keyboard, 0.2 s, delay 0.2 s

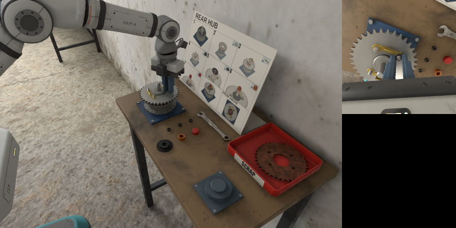R -31 509 741, -1 100 -1, 81 0 -58, 12. Base. Camera 605, -3 65 76, 100 4 0

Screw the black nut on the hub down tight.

> d1 q22 z15
